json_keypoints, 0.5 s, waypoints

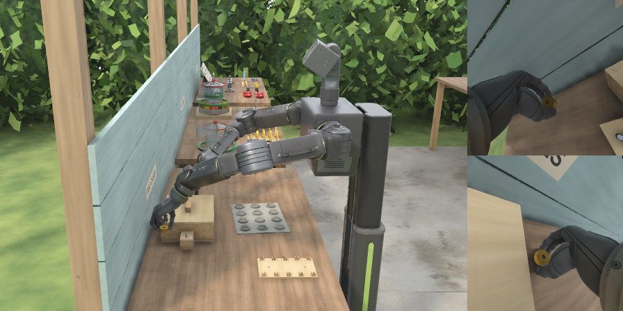R 563 -215 65, 0 0 -100, 76 -65 0, 30, tips 10 17 104, 20 59 105, 5 60 106, -8 36 47, -18 35 43. L 632 193 121, 1 0 -100, -98 -21 -1, 23, tips 13 -20 105, 20 -55 105, 6 -56 105, -8 -34 48, -18 -34 43. Base. Camera 437 1704 882, -3 -95 -32, -100 3 0
{"right": {"points": [563.5, -214.9, 184.6, 544.4, -198.7, 64.6, 582.2, -231.2, 64.5], "thumb": [10.2, 17.2, 104.2], "index": [19.7, 59.0, 104.8], "middle": [4.6, 60.5, 105.6], "ring": [-8.2, 35.8, 47.0], "little": [-18.1, 34.8, 42.6]}, "left": {"points": [630.9, 192.8, 241.2, 610.7, 188.3, 121.1, 652.5, 197.1, 121.3], "thumb": [13.1, -20.2, 104.6], "index": [19.8, -54.9, 105.1], "middle": [5.7, -56.0, 104.7], "ring": [-8.1, -34.4, 47.7], "little": [-18.2, -34.4, 43.1]}, "base": [0.0, 0.0, 0.000]}

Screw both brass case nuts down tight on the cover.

{"right": {"points": [563.3, -215.1, 184.8, 544.2, -199.0, 64.8, 582.0, -231.4, 64.7], "thumb": [10.2, 17.3, 104.2], "index": [19.6, 58.8, 105.6], "ring": [-8.3, 36.0, 47.0], "little": [-17.6, 34.7, 43.4]}, "left": {"points": [566.8, 124.5, 249.9, 554.9, 118.1, 129.9, 579.3, 131.1, 130.0], "thumb": [14.9, -39.2, 99.1], "index": [18.3, -45.5, 102.3], "middle": [5.4, -48.5, 101.9], "ring": [-8.5, -35.6, 47.0], "little": [-17.7, -34.0, 43.4]}}
